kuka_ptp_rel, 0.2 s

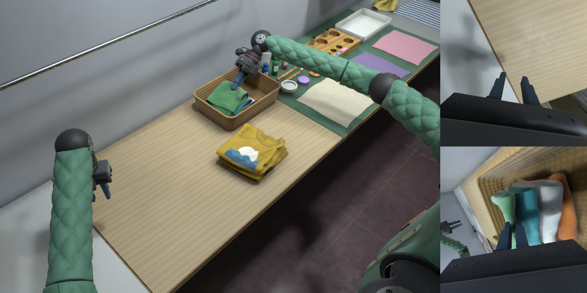R joints 68 42 -60 66 112 -82 17, 962 -317 109, -1 70 -71, 0 -71 -70, 9. L joints 72 52 -63 91 84 -102 1, 840 385 152, -5 -8 -100, -57 -82 9, 33. Torso joints 614. Base. Camera 144 620 1027, 48 -51 -71, -71 -70 2

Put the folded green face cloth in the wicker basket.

R: PTP_REL {A1 -0.06, A2 0.42, A3 -0.17, A4 -0.25, A5 -0.81, A6 -0.22, A7 -0.69}
R: GRIP(5.5)
